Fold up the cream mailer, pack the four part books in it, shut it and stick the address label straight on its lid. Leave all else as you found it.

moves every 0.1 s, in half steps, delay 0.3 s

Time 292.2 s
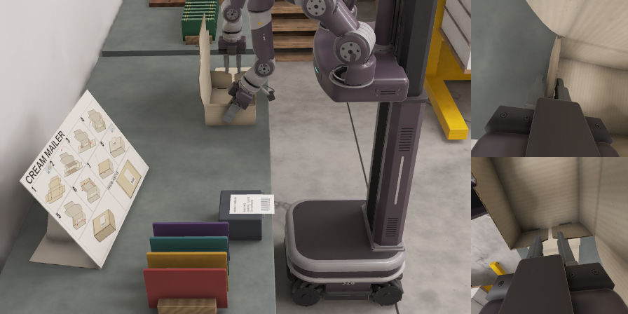C536 R489760738499600500400499504032e524643742 L483770678445583501503500600027e518653677

L500500498488500501473
L500498498488500501500
L500496498488500501500
L500502496486498499500
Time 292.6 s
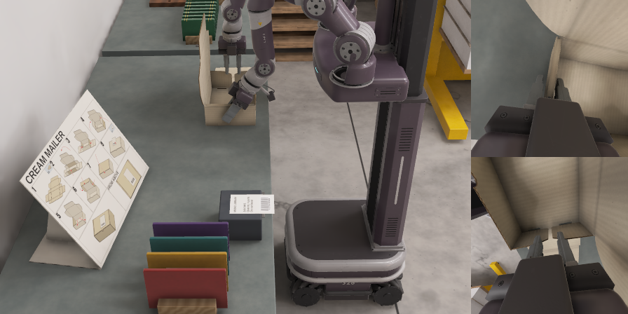C536 R489760738499600500400499504032e524643742 L483770678444583501503501600027e518653677

L500508496484498499500
L500514496486500501500
L500520496486498501500
L500522496
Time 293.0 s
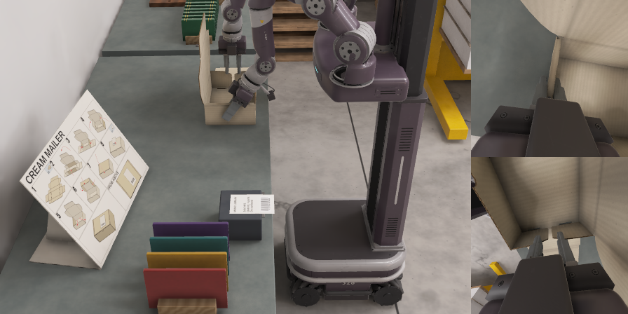C536 R489760739499600500400499504032e524643742 L483769678444583495503508600015e519653679

L500528498
L500530498492498499500
L500528498
L500526498
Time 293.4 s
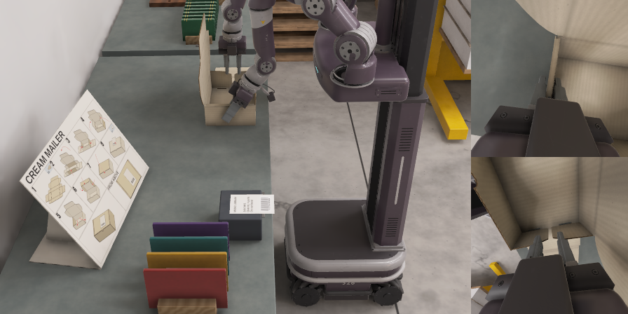C536 R489760738499600500400499504032e524643742 L483770677443582492504512599017e519654681

L500526498
hold
hold
hold
